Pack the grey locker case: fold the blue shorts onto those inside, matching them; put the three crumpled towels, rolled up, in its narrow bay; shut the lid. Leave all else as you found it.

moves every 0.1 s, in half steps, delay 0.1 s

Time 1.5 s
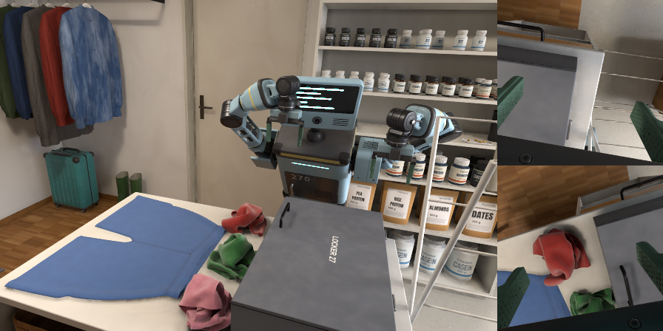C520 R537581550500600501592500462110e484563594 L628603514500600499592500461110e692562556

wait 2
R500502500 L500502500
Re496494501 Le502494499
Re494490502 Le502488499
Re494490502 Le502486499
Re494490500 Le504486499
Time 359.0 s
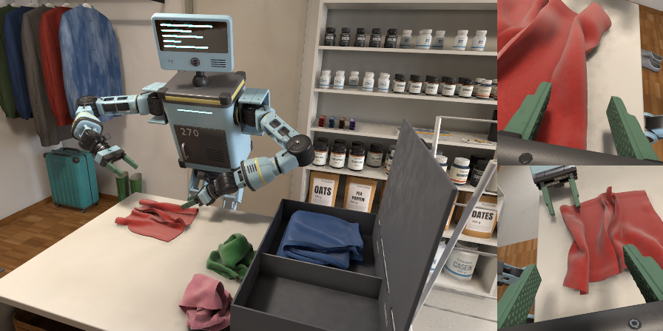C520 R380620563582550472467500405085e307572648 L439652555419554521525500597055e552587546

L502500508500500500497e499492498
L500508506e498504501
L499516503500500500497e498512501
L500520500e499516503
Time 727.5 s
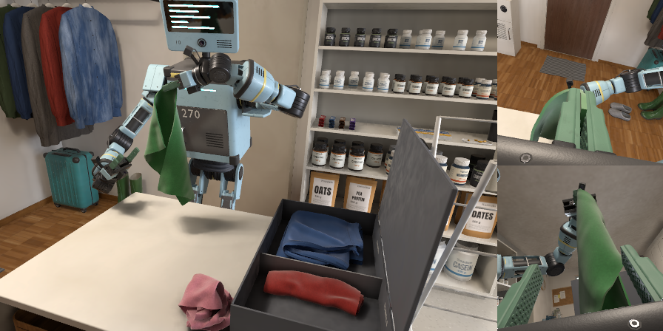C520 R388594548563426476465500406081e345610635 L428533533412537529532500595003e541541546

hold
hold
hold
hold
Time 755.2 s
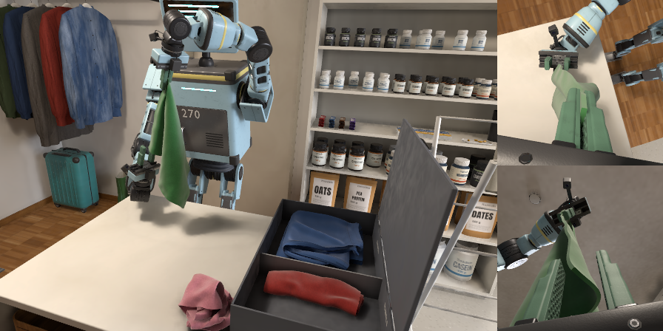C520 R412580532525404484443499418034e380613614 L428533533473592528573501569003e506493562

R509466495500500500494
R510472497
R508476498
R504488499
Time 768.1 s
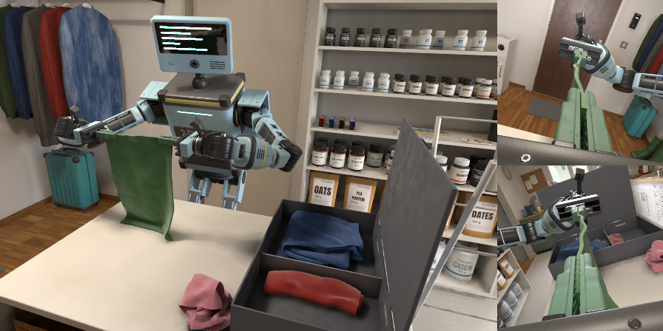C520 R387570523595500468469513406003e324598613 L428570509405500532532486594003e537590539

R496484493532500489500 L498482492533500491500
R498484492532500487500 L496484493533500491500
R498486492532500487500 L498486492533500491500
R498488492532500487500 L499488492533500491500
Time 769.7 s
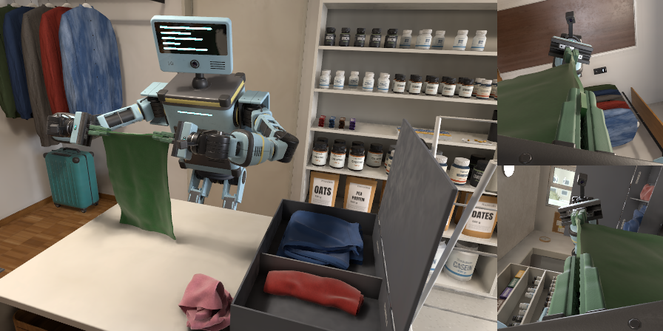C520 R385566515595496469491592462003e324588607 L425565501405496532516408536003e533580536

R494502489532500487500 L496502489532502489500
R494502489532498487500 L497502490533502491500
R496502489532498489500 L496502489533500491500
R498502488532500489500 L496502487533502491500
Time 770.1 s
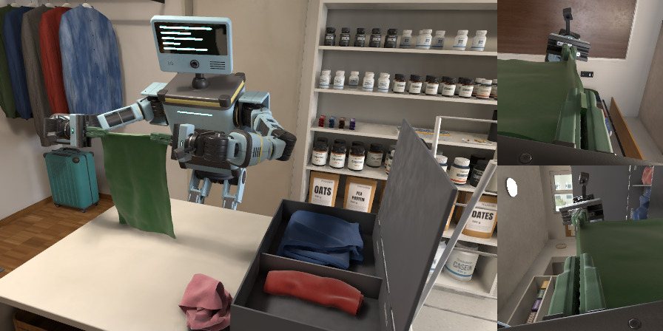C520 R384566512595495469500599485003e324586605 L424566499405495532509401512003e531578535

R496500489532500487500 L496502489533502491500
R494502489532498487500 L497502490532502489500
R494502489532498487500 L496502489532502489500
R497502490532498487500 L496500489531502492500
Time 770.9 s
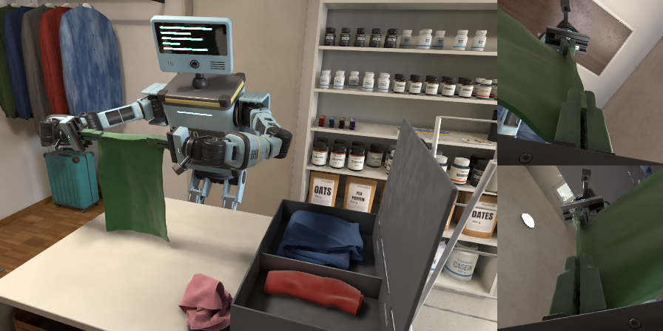C520 R382567508595494469517593533003e326582602 L422566494405493532494407463003e527576533

R498504492532498487500 L498502492532504489500
R498502494532498489500 L499502492532504489500
R496502495532498489500 L498502494532502489500
R496504493532498489500 L498504494533502491500
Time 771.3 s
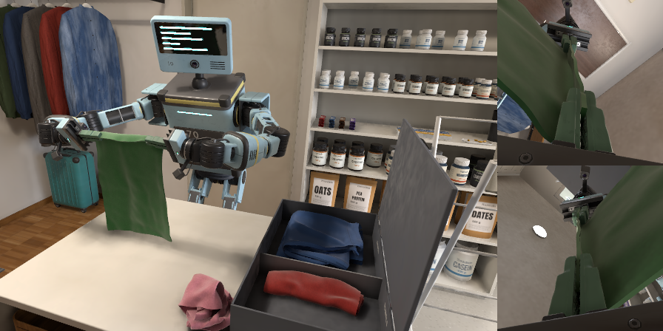C520 R382567506595493469524581554003e327581601 L422567493406493532486420442003e525574533

R498504492532498487500 L498504494533502491500
R498504492532498487500 L499504492532502489500e492488496
R498506494532498489500 L499504492532504489500e491486499
R498504494532498489500 L498504492531504492500
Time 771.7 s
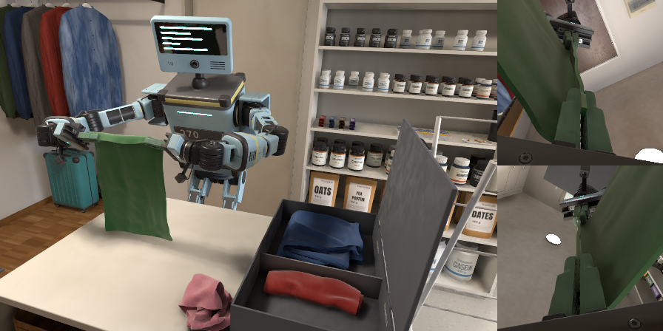C520 R381568504595492469529563572003e328580600 L421568491405493532479437425003e524573532

R496506493532498489500 L498506492533502491500
R498506492532498489500 L498506492532502489500
R498506494532498489500 L498506494532502489500
R496508495532498487500 L498506494533504491500
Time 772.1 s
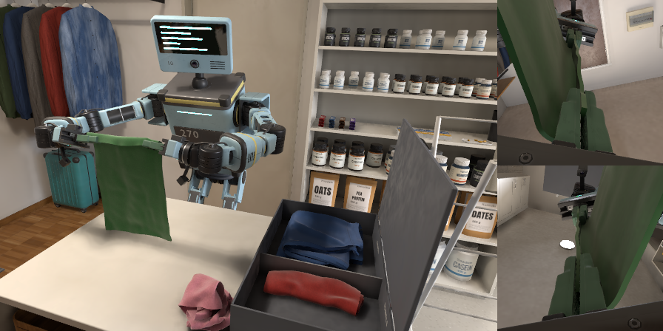C520 R381569503595493468532541586003e329579598 L421569490405492532474459413003e522572532

R498506494532498487500 L498506494533504491500
R498508492532496489500 L498508492532502489500
R498508494532496489500 L499508492530502490500
R498508494532498489500 L500508494533504491500
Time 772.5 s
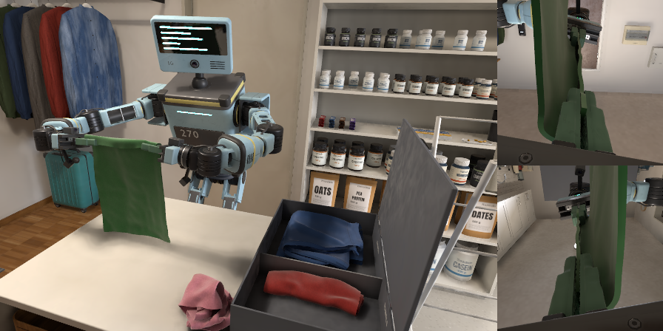C520 R380571502595492469532516593003e330578597 L420571488405492532470484406003e520571532

R496508495532498489500 L499508496533504491500
R498508494532498487500 L498510494532502489500
R498510494532498487500 L498510494532502489500
R499512496532498489500 L498510494532504489500
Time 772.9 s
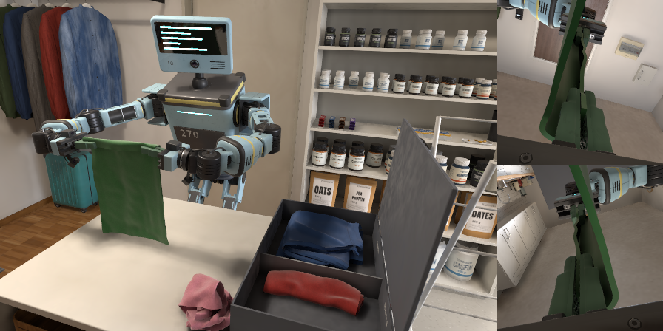C520 R380573500594491468531491595003e331578596 L420573487405492532468509406003e518571531

R499510496532496489500 L498510494533504491500
R498510494532496487500 L499510496533504491500
R499512496532498489500 L499512496532504489500
R499512496532498489500 L499512496532504489500
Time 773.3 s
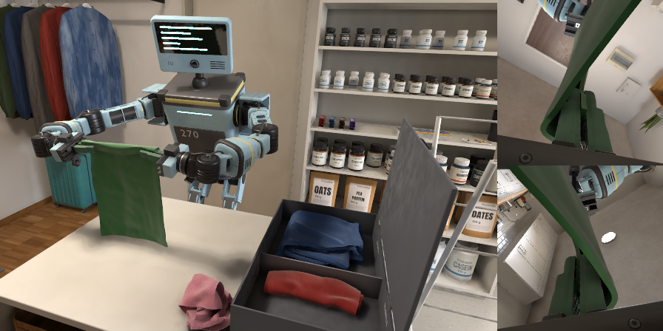C520 R380575499595491469526466590003e333578594 L419575486406491532467534412003e516572531

R497510497532498487500 L499510496533502491500
R499514498532496487500 L499514496533502491500
R499514498532496489500 L499514498530504490500
R499512498532496489500 L499512498532504489500
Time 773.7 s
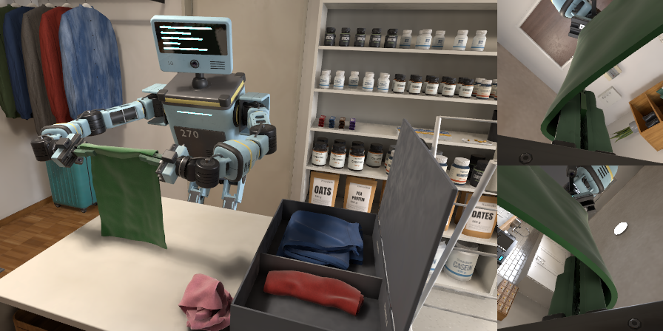C520 R379578499594490469520443580003e333578594 L419578486406491532469557424003e515573531

R499512498532498489500 L499512498533504491500e494496500
R499514498532498487500 L499514498533504491500
R500514500532496487500 L499514498532504489500
R500516500532496487500 L500516500532502489500
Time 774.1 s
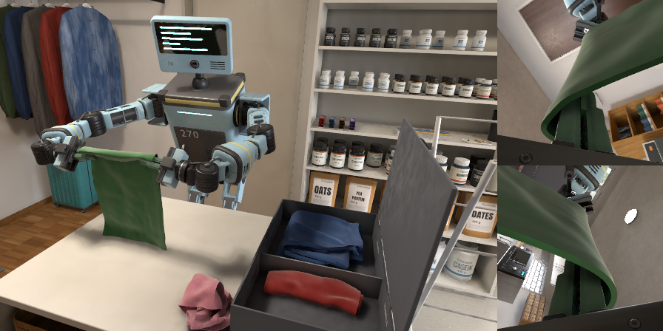C520 R379581498594490469513424564003e334579593 L419581485406490532472576441003e513572531

R500520500532498487500 L502520499533502491500
R501524502532496487500 L503524501534504493500
R501528504532496487500 L501528502534504493500
R501532504532496487500 L501530502531504492500
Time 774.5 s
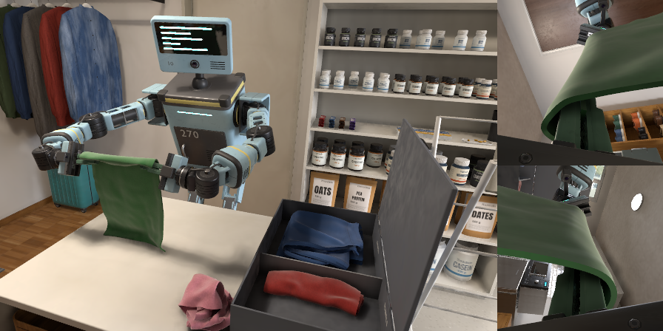C520 R379585499594489469504410544003e335581592 L419585485406489532477590463003e512574531

R501534504532496487500 L501532504531506492500
R502534506530496488500 L502534506533506491500
R502534508532496487500 L502536506533504491500
R503534510532496487500 L503534510533504491500
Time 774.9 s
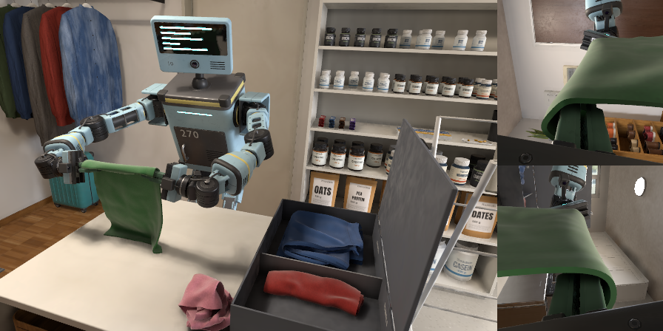C520 R380593500594487469494403522003e336584593 L419592486406487532482597486003e511578531

R505530515532496487500e490504509 L505532515533504491500
R508526525530496490500e479500520 L507528523532504489500
R512522536527496493500 L511524534529504491500
R514518542523496494500 L514518542522504491500
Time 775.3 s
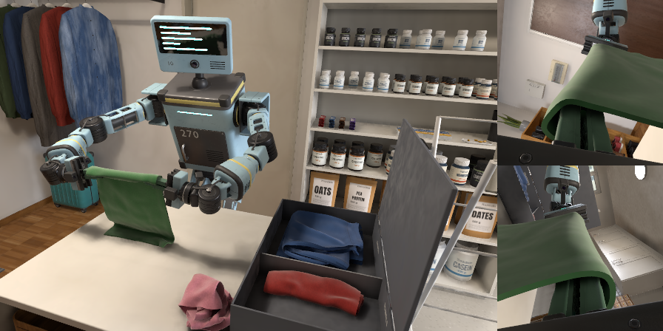C520 R381599504594487468486401499003e334586595 L421599491406487531489599510003e514580532

R507510529515498495500 L509510529513502494500
L505502509
hold
hold
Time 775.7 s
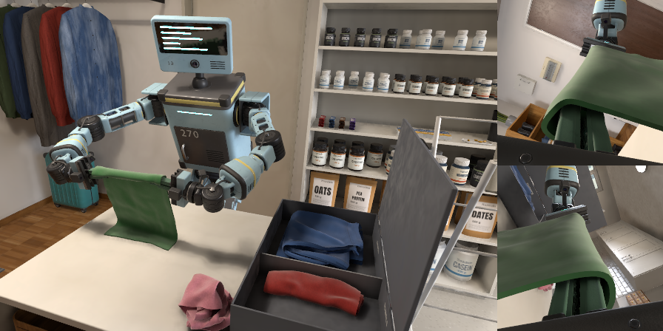C520 R383601509594487468483402490003e328586601 L422601495406487531493598518003e522580533

hold
hold
R500500500
hold
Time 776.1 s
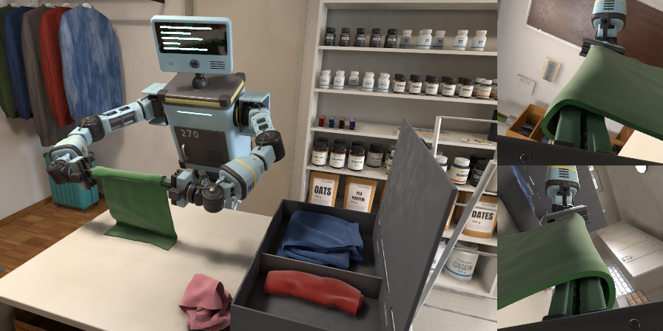C520 R383601509594487469483402490003e329586601 L422601495406488531493598518003e521580533

hold
hold
hold
hold
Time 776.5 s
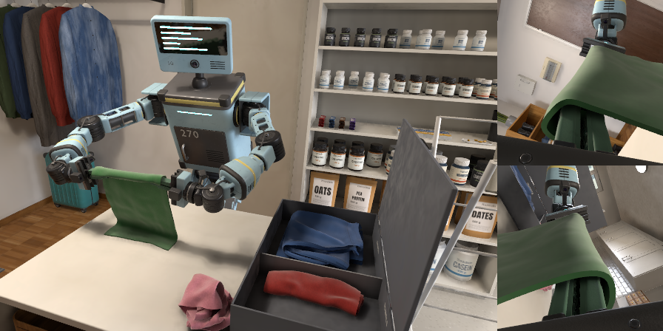C520 R383601508594487469483402490003e329586600 L422601495406487532493598518003e521580533

hold
hold
hold
hold
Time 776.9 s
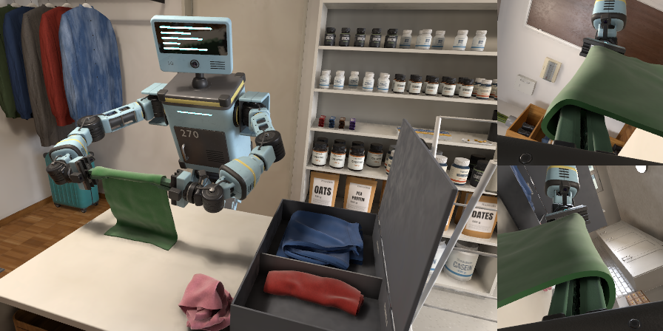C520 R383601508594487469483402490003e329586600 L422601495406487532493598518003e521580533

hold
hold
hold
hold
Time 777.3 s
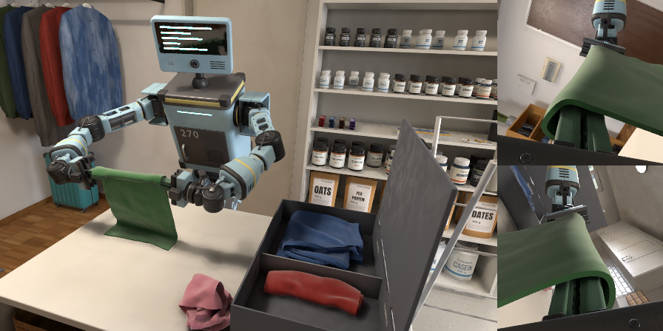C520 R383601508594487469483402490003e329586600 L422601495406487532493598518003e521580533

hold
hold
hold
hold
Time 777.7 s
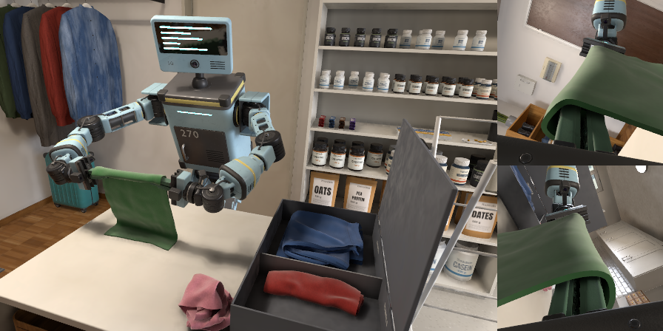C520 R383601508594487469483402490003e329586600 L422601495406487532493598518003e521580533

hold
R507504523508498499500 L507506521510502497500
R514508544516498497500 L514512542517504494500
R517512553518498496500 L517514551518502492500
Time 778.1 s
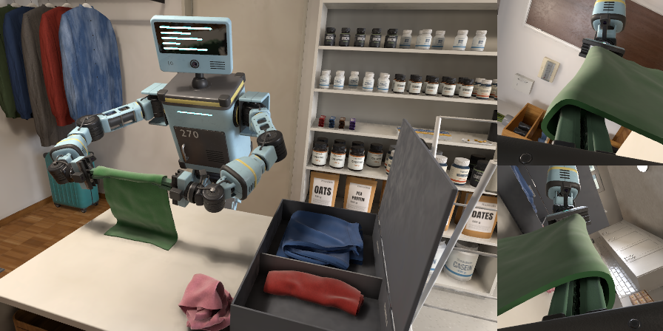C520 R384602511594488469483403486003e327586602 L423602498406488532495597522003e523579533

R517514551518498496500 L517514551516502492500e543488509
R516518549520498496500e475488532 L516518548516504492500
R516520548520496498500e478480524 L515522546518504490500
R515522546520496498500e482480523 L515526546520502489500
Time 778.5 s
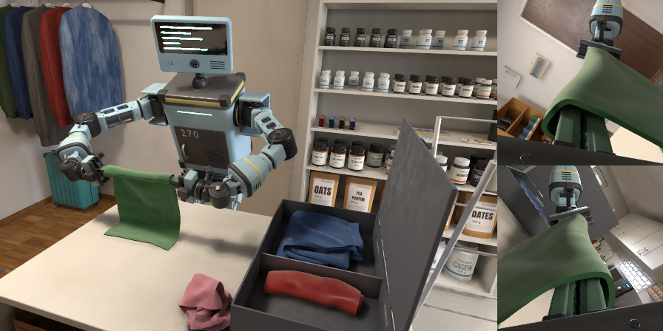C520 R388605523594489468480406472003e320584611 L427605509406489532501594534003e533578535

R515522546520498498500e483482520 L515524546520502489500
R515526546520498496500e487482517 L514526544518502490500
R514528544520498498500e489484516 L514530544518502490500
R514526542520498498500e490488516 L514530542518502490500
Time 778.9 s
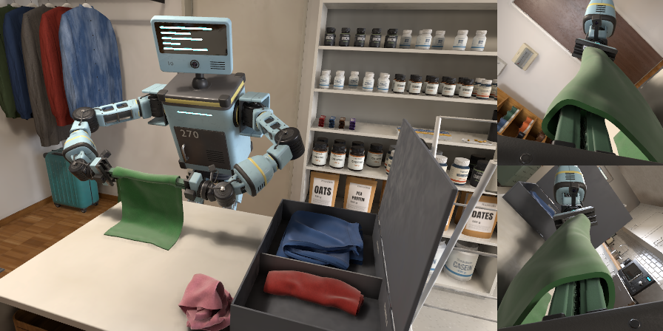C520 R391611533595492468479412458003e317580615 L430611519405492532508588547003e540578537

R514530542521498499500 L514534542517502488500
R514532542521498499500 L516532541515502489500
R511532541519500500500 L514532542515502489500
R513534540519500500500e494494513 L513534540515502489500
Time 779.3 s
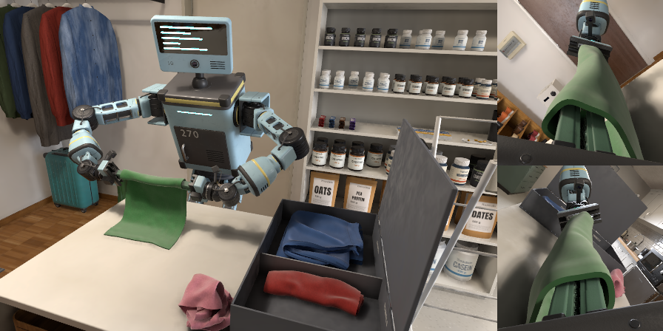C520 R394617542595496468478419445003e315579619 L434618528405496532516580557003e544578539

R513534540520498502500e496490506 L512534538515502487500
R512534538518498503500e496490506 L512536538512500486500
R512536538518500505500e496494508 L514538537512500486500
R512536536517502507500e495492510 L514538535510498484500
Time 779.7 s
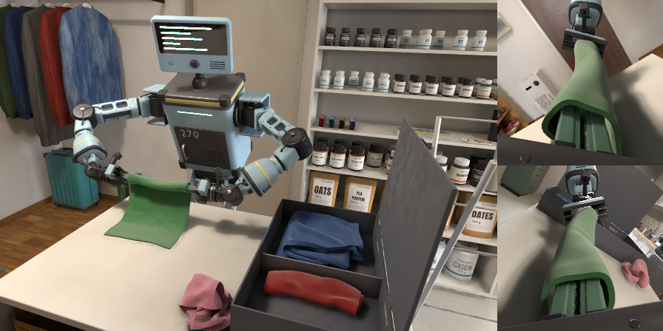C520 R397625550595502468480427434003e313578622 L436625537405502532524572565003e547579541

R511538534518504511500e495492510 L511540534508496480500
R511540534519508513500e492492515 L511542532507494477500
R511540532518510517500 L510540530505490475500
R510542530520512521500 L510544530504488473500
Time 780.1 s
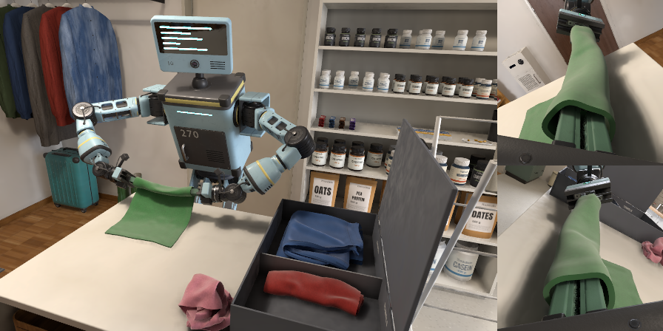C520 R399634558592515465482435426003e312577625 L439634544405515528531564570003e550577542

R509542529520514521500 L512546530505486469500
R508542525522516522500 L511544526505484469500e508492504
R505542522524516522500 L509542522506484468500e502490499
R502538518524516522500 L508540518506484468500e505502503
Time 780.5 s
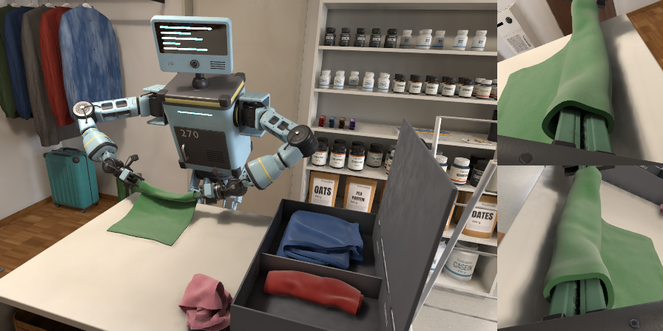C520 R401643564584535459483445418003e311576628 L441643550408534519536555575003e553577544

R501536516524518522500 L509538516506482468500
R502534514522520522500 L509534516506482468500e519538519
R500532513521518520500e499530517 L508530512505484469500e521550525
R496518508515512514500 L508520506504490480500e514536518
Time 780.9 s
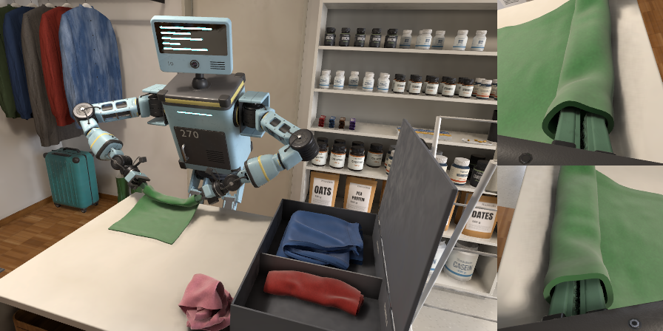C520 R403651567572554456480456413003e310578630 L442651554416554509537543582003e555581546

R495506504 Le507510508
hold
L503500495499498498500
hold
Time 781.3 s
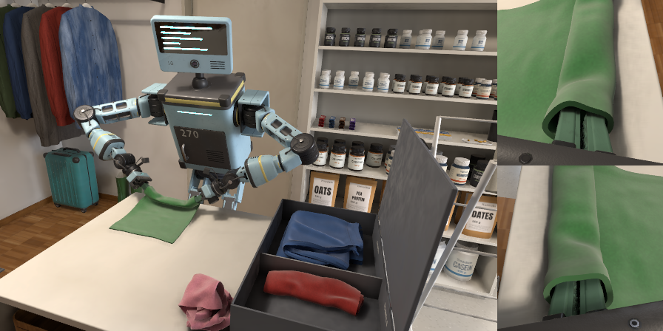C520 R403652568569558457478459411003e310581631 L442652555419558508537540584003e556586548

hold
R494500500510506497500 L506498494510492497500
R493500498520510491500e499484490 L506498494520486496500
R493500498524512490500 L506500494525486494500e505500503
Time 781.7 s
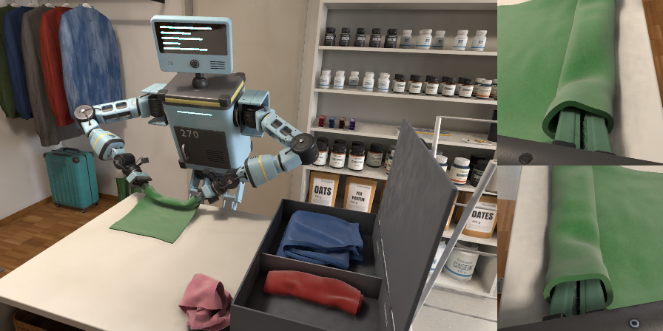C520 R403652568569559458475464410003e310581631 L442652555420559508535535587003e556586548

R496500499526514489500 L504500494525486494500
R497498497526514489500e505474477 L502498493525486494500
R497502497526512489500e506472473 L502500493525486494500e501504502
R494502496524514490500e508468472 L502500493525486494500
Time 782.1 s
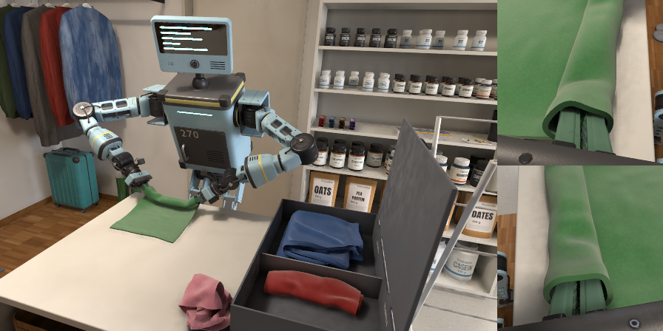C520 R403652568571560463465484408003e311577627 L442652554421560512528517595003e556586548

R494500494525514492500e504494492 L502500493525486494500
R494500496525514492500e495518516 L501500491525484494500
R494500496524514490500 L500500494525484494500
R494500494524516490500 L500498494525484494500
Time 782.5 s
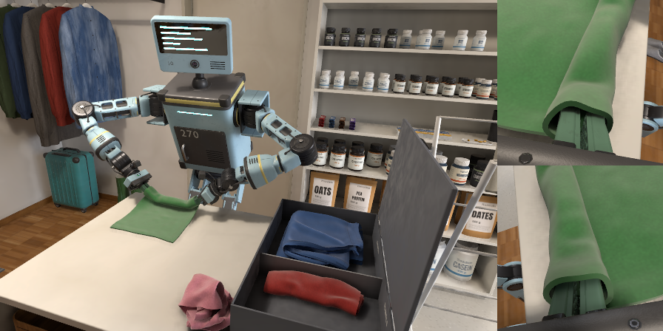C520 R403653567572562467456504410003e312575625 L442653554423561516518497598003e555586547

R494500494525516492500 L501498491525484494500
R494500494525516492500 L501500491527484493500
R494500494525516492500 L499500492525484492500e493490492
R494500494524516490500 L499500492525484492500e491486490
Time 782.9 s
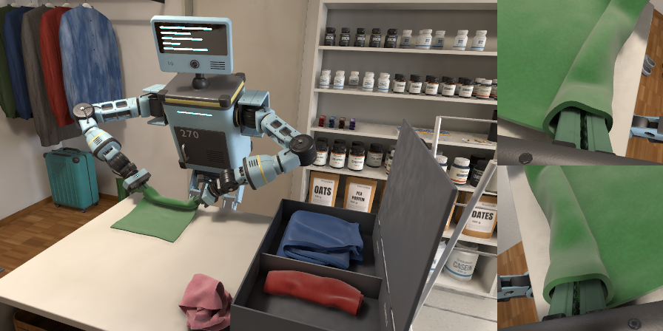C520 R402653567573562471447523418003e312578626 L442653553424562520507477597003e554587547

R494500494524516490500 L501500489525484494500
R493500492525516492500 L501500489525482494500
R495502491527518491500e503492489 L501500489525482492500
R495502491525518492500e503492489 L501498489525484492500
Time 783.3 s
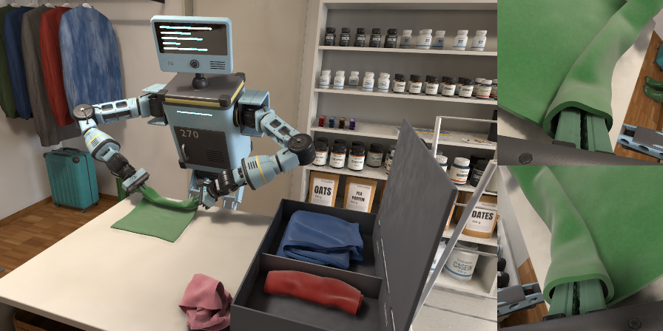C520 R402653566574562474441541430003e312579626 L442653553425561523495459591003e553586546

R493502492525516494500 L499498490525484492500
R493500492525516494500 L499500490527482491500
R492500490525518492500 L498500488525482492500
R494500489525518492500 L500500487525482492500e491486490
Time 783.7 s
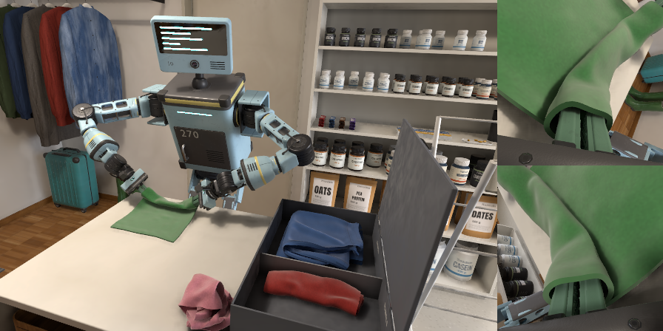C520 R402653565575562477437556446003e312578624 L441653551426561527482443580003e552586545

R495502491525518494500 L500500487524482490500e484472484
R492502490525518494500 L499500485524482490500e482470485
R492500490527518491500 L498500486525482492500e482474485
R492502490527518491500 L498502486525482492500e485476486
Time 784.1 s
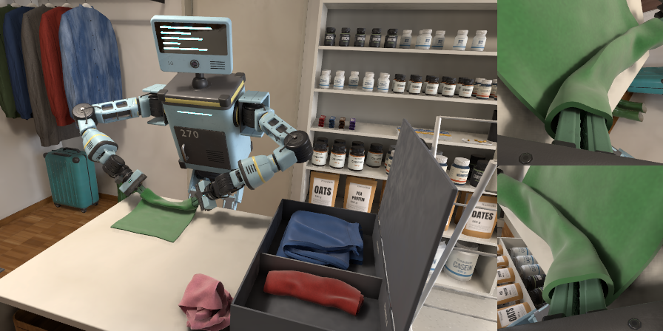C520 R401653563576561479436569466003e313578622 L441653550426561530469431565003e549582543

R492502490525518494500 L500500487524482490500e484478489
R494500487525518494500 L499498485524482490500e484476489
R494502487525518494500 L499500485526482489500e484478489
R492502488527518493500 L498502486526482489500e482482489
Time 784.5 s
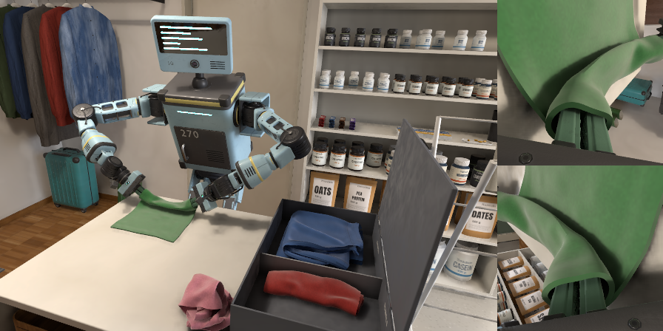C520 R401653562578560482437577488003e314578621 L440653548427560532457423547003e545577540

R492500488527518493500 L497500484524480490500e482480489
R494502487525518494500 L497500484524480490500e482480489
R494502487523516494500 L499502485522482491500e482482491
R494500489516512497500 L500500487515488493500e488488496
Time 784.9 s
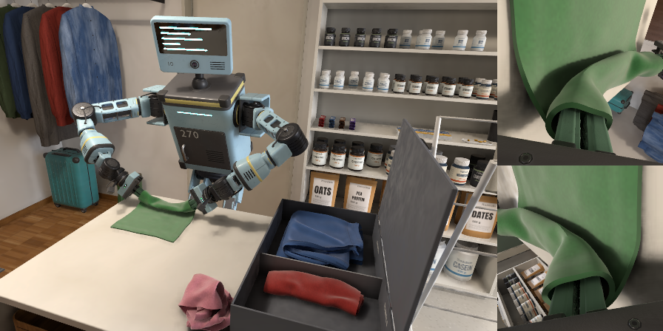C520 R400653560579559484442581511003e315576617 L440653546427559534447419526003e541574538

Le495496497
hold
hold
hold
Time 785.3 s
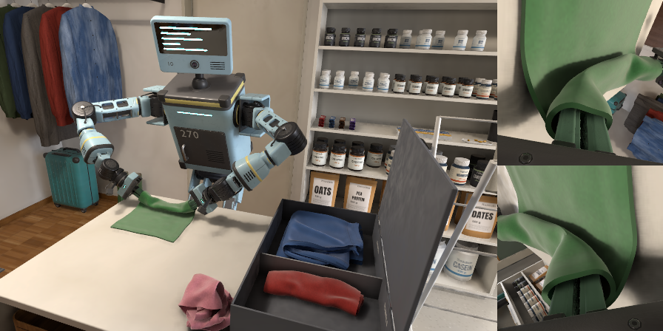C520 R400653559579559484443581517003e316574615 L440653546427559535445419520003e540573537

hold
hold
R497500499 L501500496498498501510
L501500497500498500506
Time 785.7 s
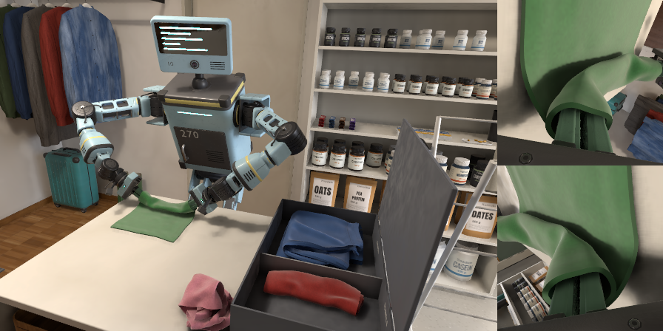C520 R400653559579559484443581517003e316574615 L440653546427559534445419521003e540572537

L500500500500500500500
hold
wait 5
L502500499
L504498499
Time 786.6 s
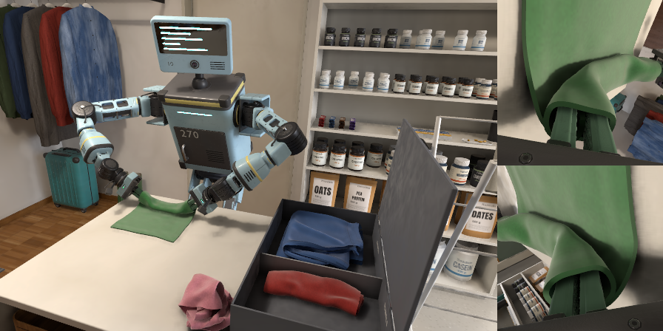C520 R399653559579559484443580517003e316574616 L440653545427559534445419521008e540573537

L507496496
L511494494
L513494494
L515492495
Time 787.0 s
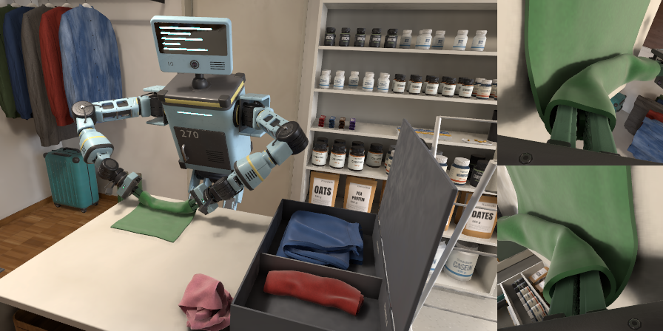C520 R399653559579559484443581517003e316574615 L441652545427559534445419521008e542572538

L518490492
L520490491
L520490491
L522488491
